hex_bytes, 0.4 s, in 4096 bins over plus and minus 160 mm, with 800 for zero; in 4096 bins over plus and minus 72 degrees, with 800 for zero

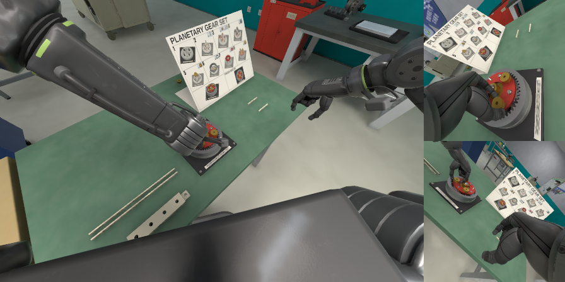R 266 301 296, 0 100 1, -74 -1 67, 25, tips 12 13 105, 12 66 106, 5 36 62, -9 33 55, -18 33 50. L -35 399 262, 1 100 0, -2 0 -100, 16, tips 12 -17 105, 12 -55 105, 5 -36 62, -8 -34 55, -18 -33 50. Base. Head -13 57. Camera 483, 0 84 54, 100 0 0

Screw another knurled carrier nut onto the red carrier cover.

7FF803801800800800B028008008008008008008008008008008008008008008007FC80580A7FE7FD798DF180A7B17F48128337FA800800800800800800800800800800800800800800
